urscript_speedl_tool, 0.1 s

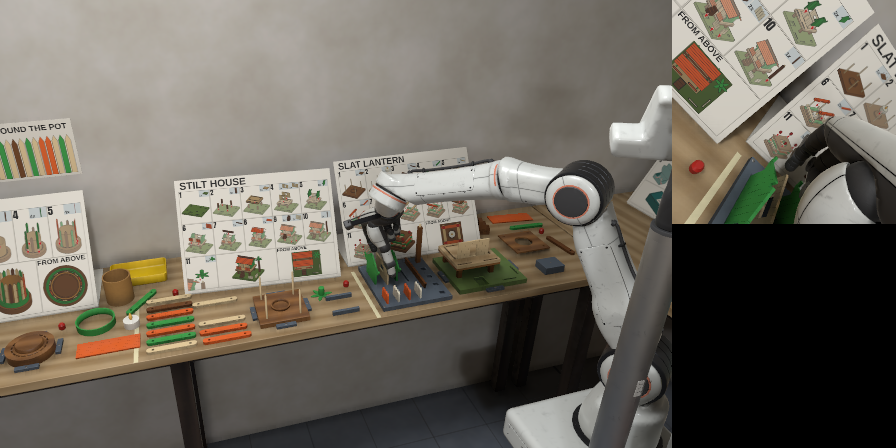R 119 801 1329, 21 98 5, -28 1 96, 76, tips 21 0 177, 22 133 178, 9 62 105, -14 57 94, -30 55 85. Base. Camera 871, 0 46 89, 100 1 0

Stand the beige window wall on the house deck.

speedl(in_tool([0.000, 0.000, 0.000, 0.00, 0.00, 0.00]), a=5)
rq_move(113)
set_thumb([0.000, 0.000, 0.000])
set_index([0.000, 0.000, 0.000])
set_middle([0.000, 0.000, 0.000])
set_ring([0.000, 0.000, 0.000])
set_little([0.000, 0.000, 0.000])
set_base([0.000, 0.000, 0.00])
